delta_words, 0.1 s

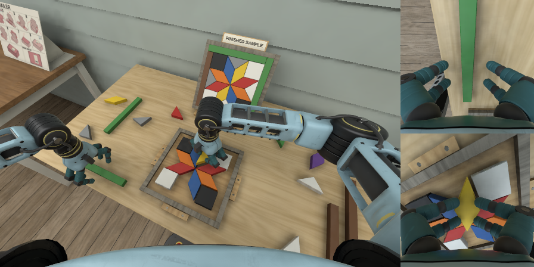R 25 531 274, 0 100 1, 68 0 -74, 21, tips 19 -18 109, 19 18 109, -19 18 109, -19 -18 109. L -353 536 225, 0 100 -1, 41 0 91, 61, tips 19 39 122, 19 -38 121, -19 -38 121, -19 38 121. Base. Head 0 55. Camera 568, 0 82 57, 100 0 0

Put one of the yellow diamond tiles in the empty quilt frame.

R right 2 close 15t500503498i500495497m500495496r500504497 L right 1 open 1t500500500i500500500m500500500r500500500
